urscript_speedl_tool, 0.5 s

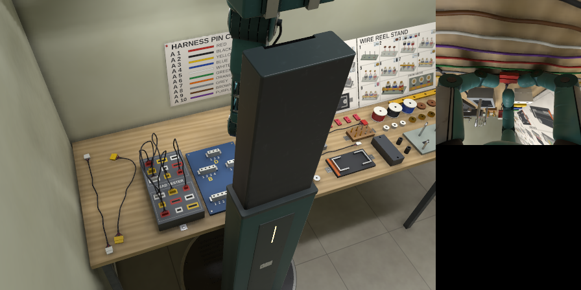R 261 1135 1016, 45 87 22, 1 -25 97, 21, tips 0 -25 137, 22 13 137, -5 3 128. Base. Camera 1924, 1 75 67, 100 -2 0

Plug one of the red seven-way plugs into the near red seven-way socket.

speedl(in_tool([-0.016, 0.011, -0.032, -0.01, 0.00, -0.01]), a=5)
rq_move(246)
set_thumb([0.000, 0.000, 0.000])
set_index([0.000, 0.000, 0.000])
set_middle([0.000, 0.000, 0.000])
set_base([0.000, 0.000, 0.000])
